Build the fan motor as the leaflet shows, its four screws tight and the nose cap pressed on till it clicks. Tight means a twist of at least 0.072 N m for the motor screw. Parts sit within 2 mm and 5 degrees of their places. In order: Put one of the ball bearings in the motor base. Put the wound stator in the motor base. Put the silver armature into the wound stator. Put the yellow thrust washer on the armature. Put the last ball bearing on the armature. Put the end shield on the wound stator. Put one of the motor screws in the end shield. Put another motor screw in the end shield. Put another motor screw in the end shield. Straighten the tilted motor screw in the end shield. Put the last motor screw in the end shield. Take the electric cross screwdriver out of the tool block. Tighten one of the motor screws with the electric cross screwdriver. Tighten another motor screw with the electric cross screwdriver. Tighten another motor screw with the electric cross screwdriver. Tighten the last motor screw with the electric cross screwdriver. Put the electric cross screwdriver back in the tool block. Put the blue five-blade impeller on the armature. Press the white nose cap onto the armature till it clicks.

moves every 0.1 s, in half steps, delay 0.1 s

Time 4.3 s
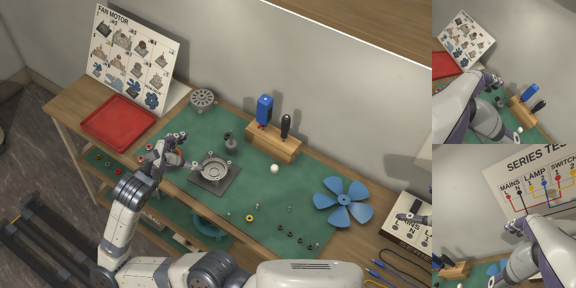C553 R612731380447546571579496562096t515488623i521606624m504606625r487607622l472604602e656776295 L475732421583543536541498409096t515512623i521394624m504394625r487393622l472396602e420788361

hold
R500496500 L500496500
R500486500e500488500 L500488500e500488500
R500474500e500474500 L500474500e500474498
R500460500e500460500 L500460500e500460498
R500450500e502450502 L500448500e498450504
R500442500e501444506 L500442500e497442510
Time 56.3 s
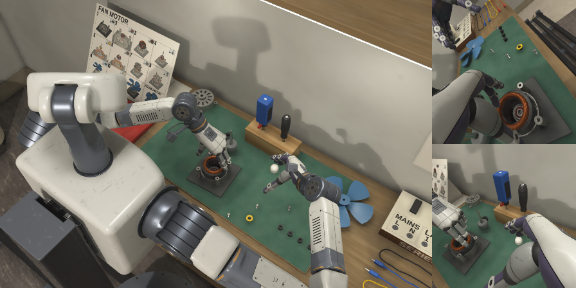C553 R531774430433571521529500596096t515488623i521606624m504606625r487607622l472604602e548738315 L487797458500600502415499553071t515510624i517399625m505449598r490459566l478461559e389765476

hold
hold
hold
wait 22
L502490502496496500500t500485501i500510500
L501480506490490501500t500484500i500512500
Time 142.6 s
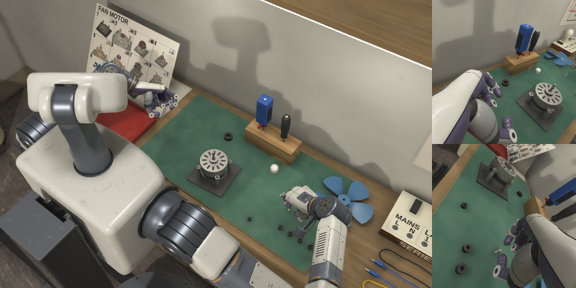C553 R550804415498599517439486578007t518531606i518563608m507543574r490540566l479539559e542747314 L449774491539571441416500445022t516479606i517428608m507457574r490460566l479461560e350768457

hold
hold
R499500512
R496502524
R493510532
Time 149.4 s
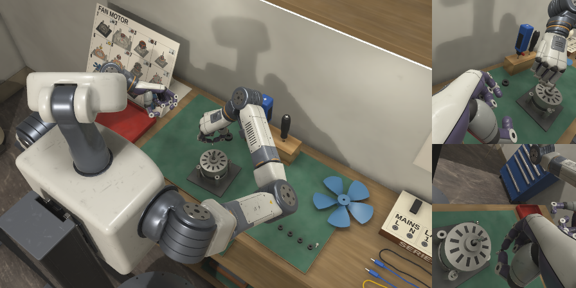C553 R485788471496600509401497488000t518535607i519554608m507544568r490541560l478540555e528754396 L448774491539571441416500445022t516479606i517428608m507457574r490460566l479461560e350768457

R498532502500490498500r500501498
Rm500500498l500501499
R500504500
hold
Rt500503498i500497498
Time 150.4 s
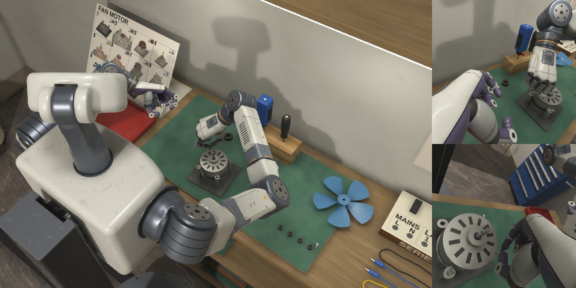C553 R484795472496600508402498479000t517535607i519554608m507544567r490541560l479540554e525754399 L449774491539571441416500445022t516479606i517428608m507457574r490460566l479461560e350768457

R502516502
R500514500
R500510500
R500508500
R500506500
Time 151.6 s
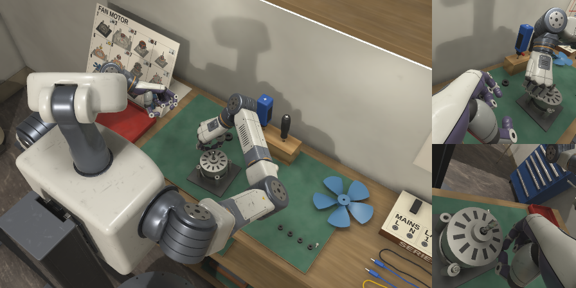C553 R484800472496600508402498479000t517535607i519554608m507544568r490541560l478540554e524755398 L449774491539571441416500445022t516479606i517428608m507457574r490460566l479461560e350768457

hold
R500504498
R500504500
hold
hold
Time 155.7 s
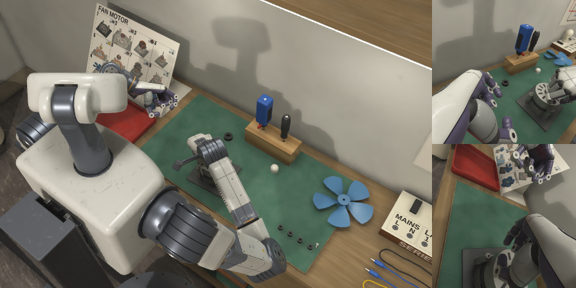C553 R475792456502599510461492592007t517531607i518563608m506543574r490540566l479539559e521776362 L449774491539571441416500445022t516479606i517428608m507457574r490460566l479461560e350768457

R496516496500524500500
R498512498500516500500
R500506500500510500500
R500504500
hold
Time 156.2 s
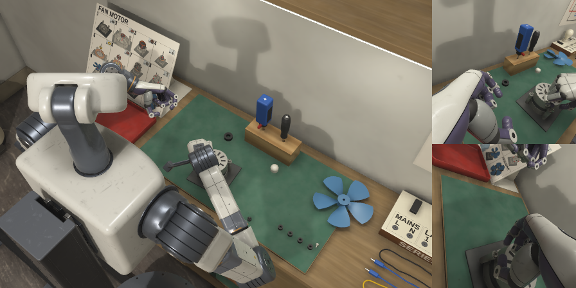C553 R475796455503599510479491597007t517531607i518563608m506543574r490540566l479539559e515780359 L449774491539571441416500445022t516479606i517428608m507457574r490460566l479461560e350768457

hold
hold
R500510500
R502522500
R502528500
R500524500
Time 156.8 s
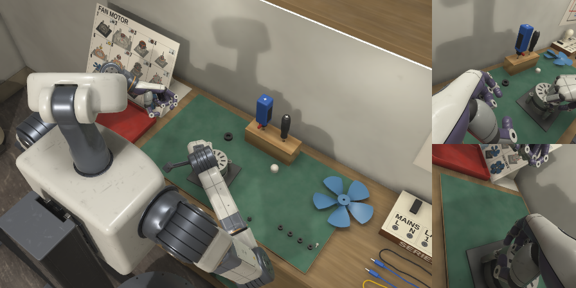C553 R474798455503599509480492598007t517531607i518563608m506543574r490540566l479539559e514780358 L449774491539571441416500445022t516479606i517428608m507457574r490460566l479461560e350768457

R500514500
R500506500
hold
hold
Rt500505500i500495500
hold
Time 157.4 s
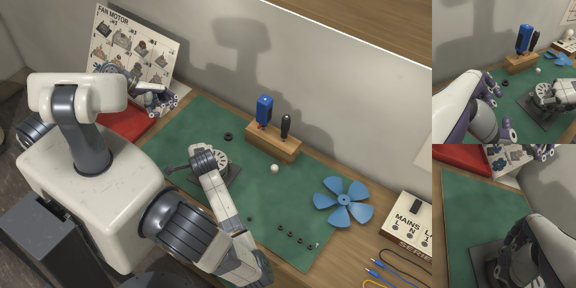C553 R475801455504599509480491598006t517531607i518563608m506543574r490540566l479539559e514781357 L449774491539571441416500445022t516479606i517428608m507457574r490460566l479461560e350768457

Ri501495500
Ri500496500
hold
Rt500497500i500499500
Rt501500498i501497498m500501499
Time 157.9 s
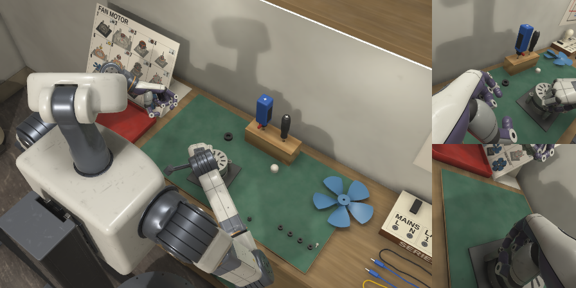C553 R475801455504599509480491598000t517536607i518557608m506543574r490540566l479539559e514781357 L449774491539571441416500445022t516479606i517428608m507457574r490460566l479461560e350768457

Rt501503498i501495497m500500497r500500497l500500498
Rt501506497i501494496m500500497
Ri501495498m500500497r500500497l501500497
Ri501494498m500500497r500500497
Rm500500497l501501498
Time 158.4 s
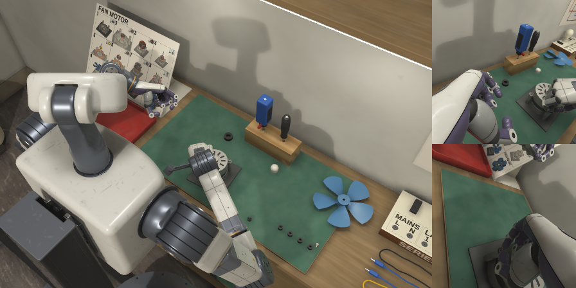C553 R475801455504599510480491598000t518536606i519555607m506543570r490540563l479539556e514780357 L449774491539571441416500445022t516479606i517428608m507457574r490460566l479461560e350768457

Rm500500497r500500497l500500498
Rt500504498i501495497m500500497r500500497l500500498
Ri501496498m500500497l500500498
Rt500503499i501497498m500500497r499501498l500501498
Rt500502499m500501498
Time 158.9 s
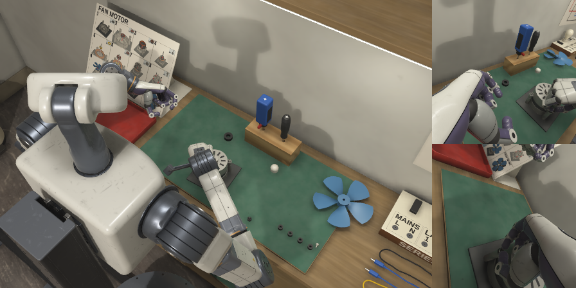C553 R475801455503599509480491598000t518536606i519555608m506543566r491540559l479540553e514781357 L449774491539571441416500445022t516479606i517428608m507457574r490460566l479461560e350768457

Ri500498498m500501500r499502500l500501500
Ri500498499m500500502
Rr500501501l500500501
R502500502
R501498506i500497499
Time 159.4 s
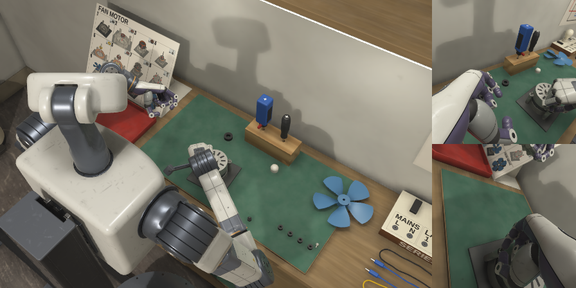C553 R475801455503599509480491598000t518536606i519555607m506544566r490542559l478541553e514781357 L449774491539571441416500445022t516479606i517428608m507457574r490460566l479461560e350768457

R503498506t500503499
R503498506
hold
R502498504t500502500m500500501
Rt500501500i500498499m500500502r500500501l501500501
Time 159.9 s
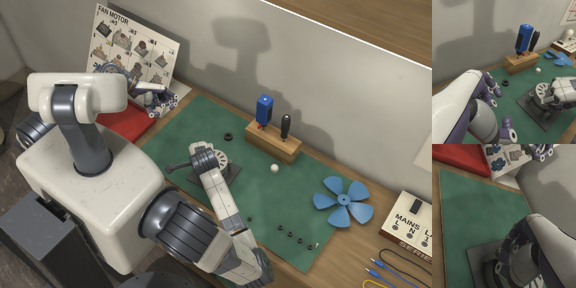C553 R475801456503599509480492598000t517536606i519554608m506544566r490542559l478541553e514780358 L449774491539571441416500445022t516479606i517428608m507457574r490460566l479461560e350768457

Rr500499502l501499502
Ri500499499m500500503r500499503l501499502
Rm500500503l500499502
Rt500500499m500500503r500500502l500500502
R500502498t500500499i500499500m500500501r500500501l500500501
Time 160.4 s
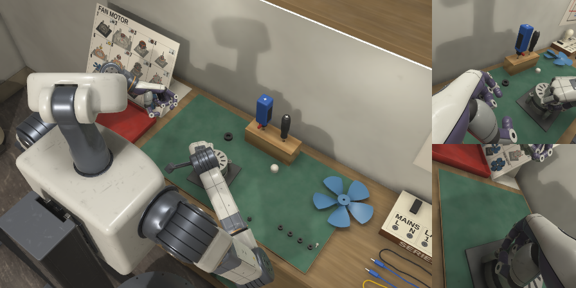C553 R475801457504599509480491598000t517536606i519554608m507543570r490541562l479540556e514780358 L449774491539571441416500445022t516479606i517428608m507457574r490460566l479461560e350768457

Rt500500501i500500501m500500498r500500499l500500499
R500504496t500498500i500502500
Ri500503500
Rt500499500i499504500m500500501r500500501l501500501
Rt500501500m500500502r500500502
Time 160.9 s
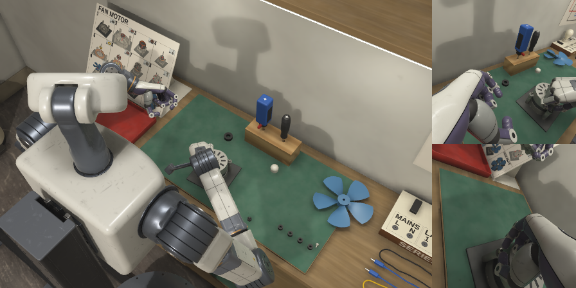C553 R475801456503599510480491598000t517534606i519556608m507543568r490541561l478540555e514780358 L449774491539571441416500445022t516479606i517428608m507457574r490460566l479461560e350768457

Rm500499503r500499503l501499502
Rm500499503r500500502l500500502
Rm500500502r500500502l500500502
R500496500t500496500i500504499m500500502r500500502
R500480500m500501502l500500501
R504460498
R519446484502496500500
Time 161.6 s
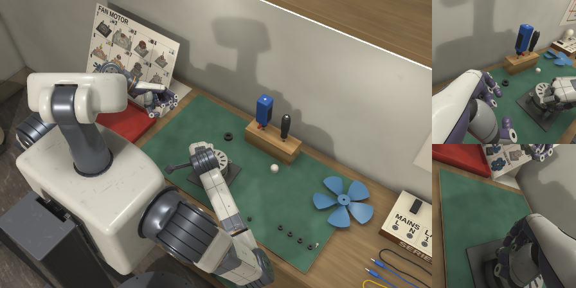C553 R475800456504600509480492598004t517533606i518561607m507543573r490540566l479539559e514780358 L449774491539571441416500445022t516479606i517428608m507457574r490460566l479461560e350768457

R541444467502492500500
R565458445502488500500
R580474434500488500500
R588490427500488500500
R590496427502488500500
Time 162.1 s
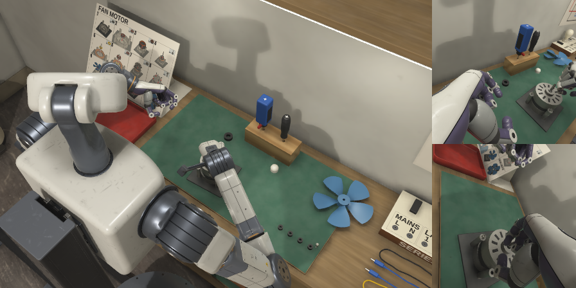C553 R486789447503599511473490596006t517532606i518562607m507543574r490540566l478539559e525774350 L449774491539571441417500445022t516479606i517428608m507457574r490460566l479461560e350768457

R590502425502488500500
R588504425502488500500
R590508425500488500500e543410393
R590510425500488500500
R588512427500488500500
